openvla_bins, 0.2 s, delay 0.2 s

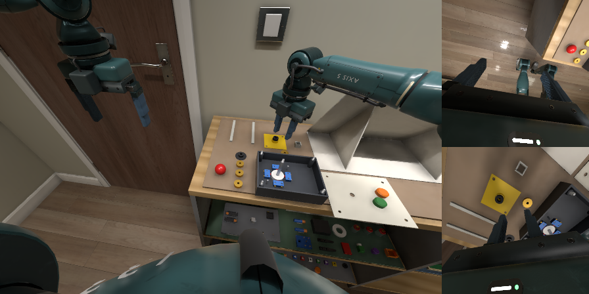R 199 -49 552, -1 73 68, 58 56 -59, 36. L -226 -66 386, 0 72 69, 99 11 -12, 110. Base. Camera 437, 0 -72 -69

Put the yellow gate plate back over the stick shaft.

128 131 138 129 122 124 83 128 128 128 128 128 128 255 128 128 128
